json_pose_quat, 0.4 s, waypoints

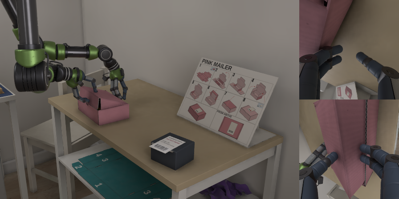R 385 -4 912, 60 -2 -80, -80 2 -60, 41, tips 0 -30 145, 12 28 146, -12 28 147. L 572 34 853, -7 -47 -88, 88 38 -27, 26, tips 0 22 146, 12 -21 146, -12 -21 147. Base. Camera -299 -1475 1481, 53 77 -35, 82 -57 0
{"right": {"position": [0.385, -0.004, 0.912], "rotation": [0.219, -0.662, 0.680, -0.225], "gripper": 0.041, "thumb": [0.000, -0.030, 0.145], "index": [0.012, 0.028, 0.146], "middle": [-0.012, 0.028, 0.147]}, "left": {"position": [0.572, 0.034, 0.853], "rotation": [0.097, 0.509, 0.825, -0.226], "gripper": 0.026, "thumb": [0.000, 0.022, 0.146], "index": [0.012, -0.021, 0.146], "middle": [-0.012, -0.021, 0.147]}, "base": [0.000, 0.000, 0.000]}

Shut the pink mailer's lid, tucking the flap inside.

{"right": {"position": [0.379, -0.003, 0.908], "rotation": [0.106, -0.689, 0.708, -0.108], "gripper": 0.040, "thumb": [0.000, -0.029, 0.145], "index": [0.012, 0.027, 0.146], "middle": [-0.012, 0.029, 0.147]}, "left": {"rotation": [0.098, 0.509, 0.825, -0.225], "gripper": 0.028, "thumb": [0.000, 0.023, 0.145], "index": [0.012, -0.024, 0.147]}}
